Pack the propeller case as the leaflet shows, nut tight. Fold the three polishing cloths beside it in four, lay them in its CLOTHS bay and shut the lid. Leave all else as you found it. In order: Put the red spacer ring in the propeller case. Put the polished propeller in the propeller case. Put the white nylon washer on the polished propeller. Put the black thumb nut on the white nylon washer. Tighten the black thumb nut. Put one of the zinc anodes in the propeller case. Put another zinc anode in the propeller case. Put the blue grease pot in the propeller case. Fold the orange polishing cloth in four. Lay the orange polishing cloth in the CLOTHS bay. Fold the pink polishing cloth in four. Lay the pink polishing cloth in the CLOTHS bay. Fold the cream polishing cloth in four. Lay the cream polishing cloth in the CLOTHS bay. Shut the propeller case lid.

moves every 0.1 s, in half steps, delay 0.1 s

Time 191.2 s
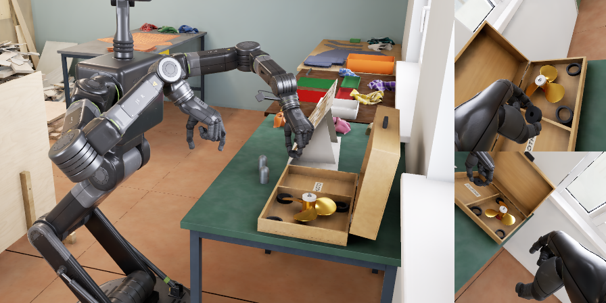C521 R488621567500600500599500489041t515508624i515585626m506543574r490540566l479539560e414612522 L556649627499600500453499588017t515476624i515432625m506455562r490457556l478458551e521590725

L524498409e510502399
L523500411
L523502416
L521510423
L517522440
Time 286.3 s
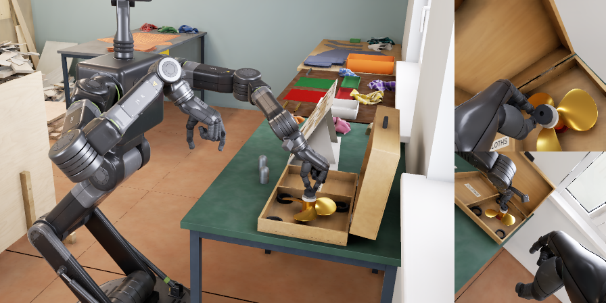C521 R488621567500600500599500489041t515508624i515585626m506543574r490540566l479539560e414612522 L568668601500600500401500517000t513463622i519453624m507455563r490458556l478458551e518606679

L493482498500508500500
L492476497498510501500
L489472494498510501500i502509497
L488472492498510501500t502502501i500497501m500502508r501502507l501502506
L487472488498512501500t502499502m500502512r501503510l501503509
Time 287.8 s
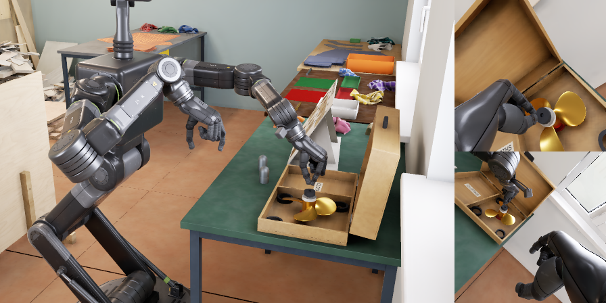C521 R488621567501600500599499489041t515508624i515585626m506543574r490540566l479539560e415612522 L565659598500600500405500530000t514460624i517448626m506458574r491460563l479461557e519602681

Lt501546500i506452498m500443548r500500502
Lm501445530l500500502
Lt501524495i505481496m502463509r499500502
Li502493498m501482500l500500501
Lt500506499i501497499
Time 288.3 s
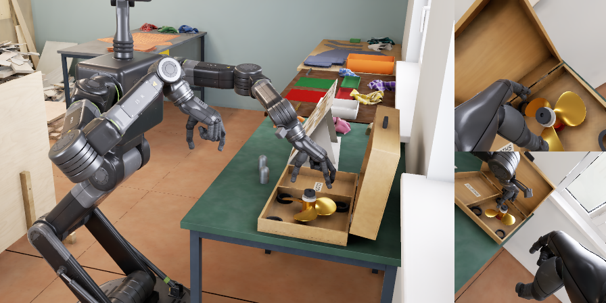C521 R488621567500600500599500489041t515508624i515585626m506543574r490540566l479539560e415612522 L565660598500600500405500530092t515507624i522397625m506402626r490460565l479461559e519602681

hold
Lt500488502i500506501m500508500
L498498501t500486502i500512501m500512500
L497498499t500485501i500512500
L497500497t500492500i500511499m500510499
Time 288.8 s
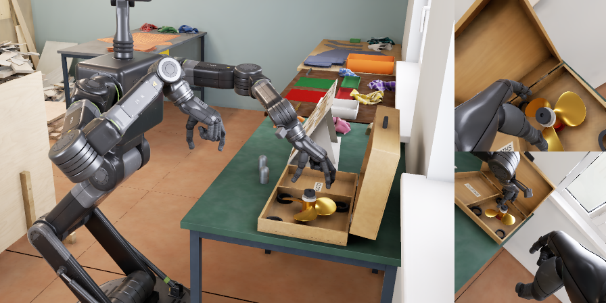C521 R488621567500600500599500489041t515508624i515585626m506543574r490540566l479539560e415612522 L565660597500600500405500530084t515503624i523404626m506403626r490460566l479461559e519602681

L497500497500498500500i500511500m500511500
L497500497i500506501m500512500
L497500499t500499498i500506500m500505500
L500500500t500493500m500504500
Lt500497500
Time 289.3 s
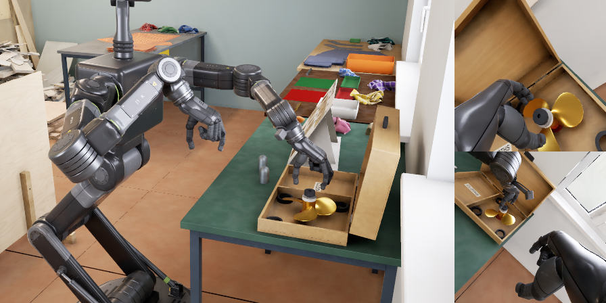C521 R488621567500600500599500489041t515508624i515585626m506543574r490540566l479539560e415612522 L565660596499600500404499529064t515495624i523416625m506417625r490460566l479461559e519603680

L499498503499500498500t500493500i500504500m500505499r500499498l500499498
Lt500498500i500500501m500501500r501500500l500499500
Li500501500m500501500l500500501
Lt500499500i500499500m500498500r500500501
hold
L499500503
L498506501
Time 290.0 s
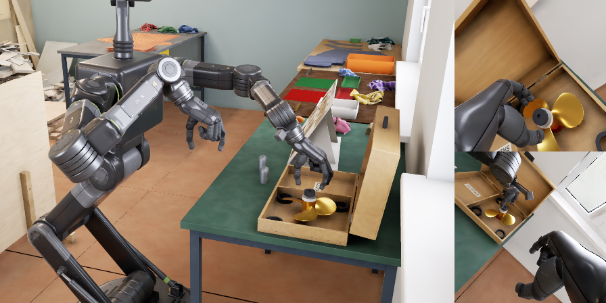C521 R488621567501600500599499489041t515508624i515585626m506543574r490540566l479539560e415612522 L565660596500600500404500529055t515489625i523419625m506419625r490460566l479461560e519603680

L498512501
L500514500
L501516502
L499516503
L499516503
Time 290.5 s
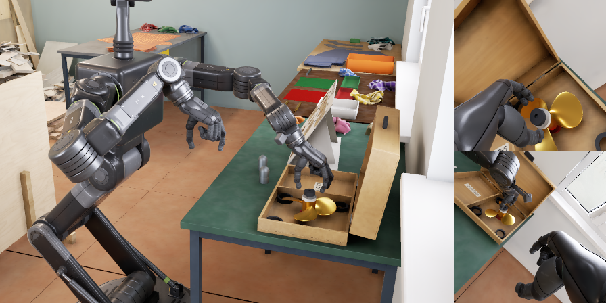C521 R488621567500600500599500489041t515508624i515585626m506543574r490540566l479539560e415612522 L565663596500600500404500529055t515489625i523419625m506418625r490460566l479461560e518605679

L498512501500498500500
L498510501
L498506501
hold
hold
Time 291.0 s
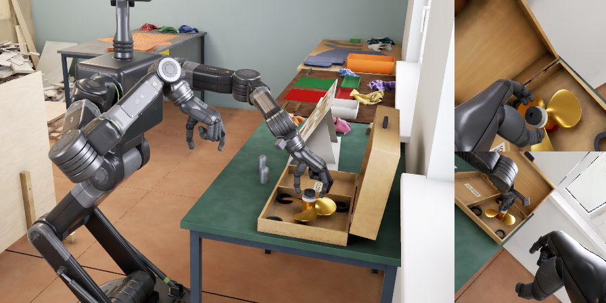C521 R488621567500600500599500489041t515508624i515585626m506543574r490540566l479539560e415612522 L565667596500600500404500528055t515489625i523419625m506418625r490460566l479461560e518607678

hold
Lt500495500i500505500m500505500
hold
Lt500495500i500505500
Lt500496500i500505500m500504500
Lt500496500i500505500m500504500
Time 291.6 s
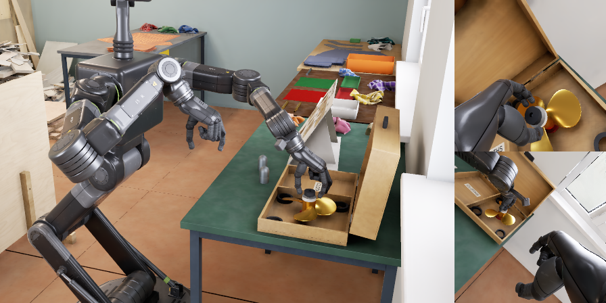C521 R488621567500600500599500489041t515508624i515585626m506543574r490540566l479539560e415612522 L565667595500600500404500528045t515484625i523424625m506423625r490460566l479461560e518607678

Lt500496500i500505500m500504500
L499498503t500495500i500505500m500504500
Lt500495500i500505500m500504500
Lt500495500i500505500m500504500
Lt500500499i500505500m500504500
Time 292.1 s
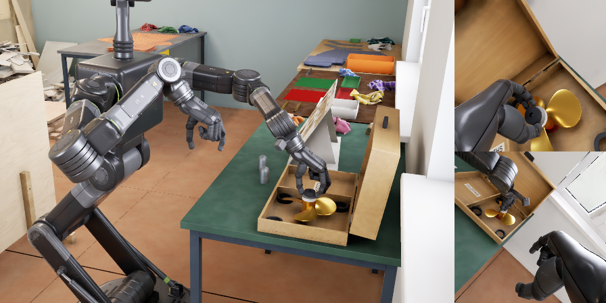C521 R488621567500600500599500489041t515508624i515585626m506543574r490540566l479539560e415612522 L565667596500600500404500528033t515478625i523432625m506429625r490460566l479461560e518607678

Li500505500m500504500
Li501500500m500504501
L499498503i500499500m500504500
Lm500505500
Lt500495500i499504499m500503499l500500499
Lt501483497i499510498m500508497r500500498l500500498
Lt502472492i498515495m500513494r500500497l501500497
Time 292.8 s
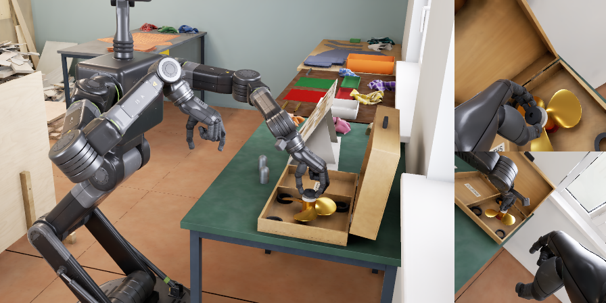C521 R488621567500600500599500489041t515508624i515585626m506543574r490540566l479539560e415612522 L565667596500600500404500528029t515479624i523434626m506435626r490460566l479461560e518607678

hold
Lt501479495i499510497m499510496r500500497l501499497
Lt501480495r500500497
Ll500500498
Lr500500497l500500498
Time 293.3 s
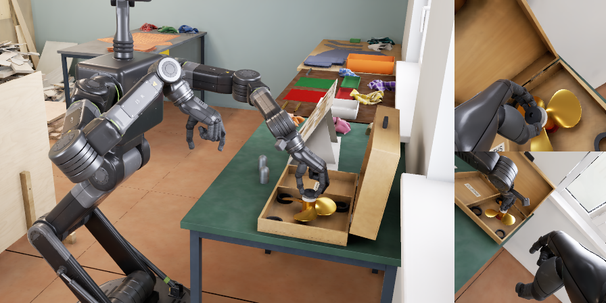C521 R488621567500600500599500489041t515508624i515585626m506543574r490540566l479539560e415612522 L565667596500600500404500528026t516477624i524436625m506435625r490460562l479460556e518607678

hold
L499498503500502500500r500499497l500499498
L499498503500506500500
L499498503500510500500r500499498l500499498
L499498503500514500500t500478494i498511497r500499498l500499498
L499498503500516500500t500475492i498513496m500512495
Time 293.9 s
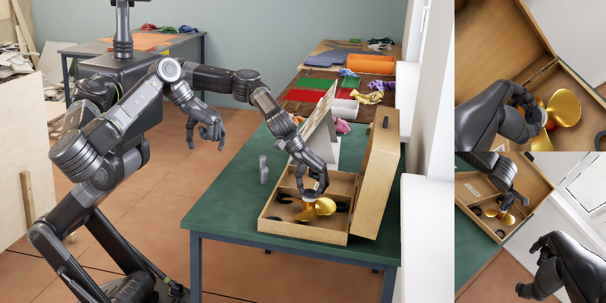C521 R488621567500600500599500489041t515508624i515585626m506543574r490540566l479539560e415612522 L565667596500600500405500530026t516477624i524436625m506436625r490459558l478459553e518607679

L499498503498516501500t500472491i498514495m500513494r499499499
L499498503498514501500t500471490i498515495r499498499
L498496501500514500500t499471490m500513494
L498496501500516500500t497471490
L498496501500516500500
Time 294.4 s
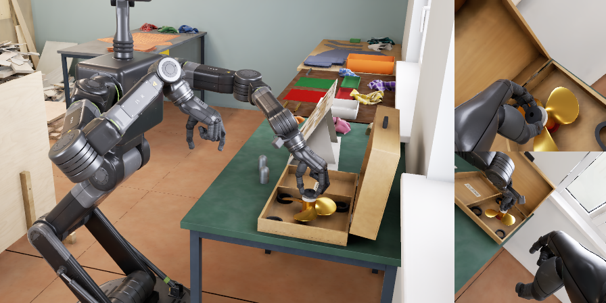C521 R488621567500600500599500489041t515508624i515585626m506543574r490540566l479539560e415612522 L565667596500600500410500543025t519476624i524435625m506436625r490457556l478458551e519608682

L498496501500516500500
L497496499500516500500
L497496499497516499500e503496507
L497496499497516499500t495471490m500511496
L497496499500516500500
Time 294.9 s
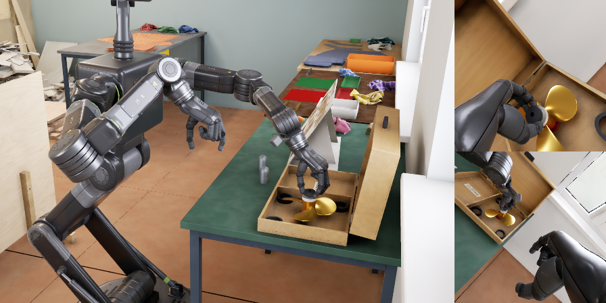C521 R488621567500600500599500489041t515508624i515585626m506543574r490540566l479539560e414612522 L566667596500600500416500554025t519477624i524435626m506438624r490457556l478458551e520608684

L497496499500516500500
L497496499500516500500
L496496500498516501500t494471489i498516494m500509495
L497496499498516501500
L497496499498516501500t493471489
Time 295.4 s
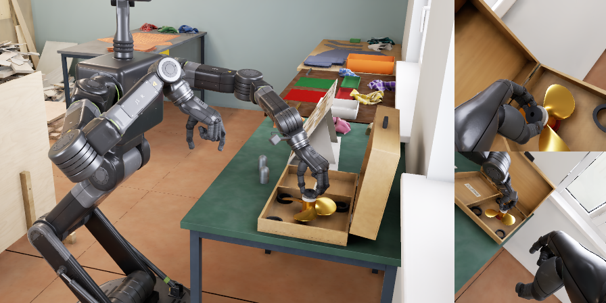C521 R488621567500600500599500489041t515508624i515585626m506543574r490540566l479539560e414612522 L566667596500600501422499563024t519476624i524435625m505438625r490457556l478458551e520608685

L497496499500516500500
L497496499499514498500
L497496499499510498500t493471490m501509496
L497496499498508501500
L497496499498506501500
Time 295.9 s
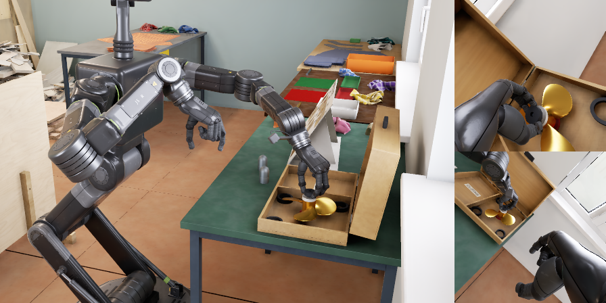C521 R488621567500600500599500489041t515508624i515585626m506543574r490540566l479539560e414612522 L565668596500600500430500571024t518476624i524435625m505438624r490457556l478458551e520609686

L496496500500506500500
L496496500500506500500
L495496498500508500500t492471490
hold
L495496498500508500500
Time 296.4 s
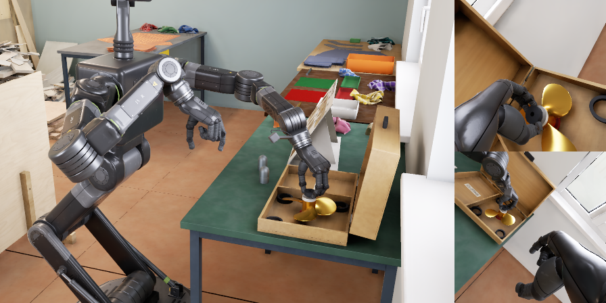C521 R488621567500600500599500489041t515508624i515585626m506543574r490540566l479539560e414612522 L566668596500600500432500574024t518476624i524435625m506438624r490457556l478458551e520609687

L496496500498508501500
L495496498498508501500
L495496498500508500500
L495496498500508500500
L495496498500508500500m500508497
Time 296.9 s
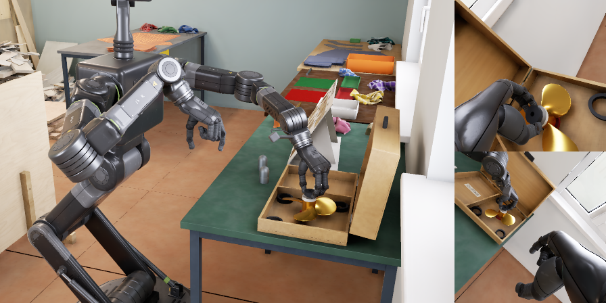C521 R488621567500600500599500489041t515508624i515585626m506543574r490540566l479539560e414612522 L566668596500600500435500576024t517476624i524435625m506438624r490457556l478458551e520610687

L495496498498508501500
L495496498498508501500
L496496500500508500500
L495496498499508498500
L495496498499508498500
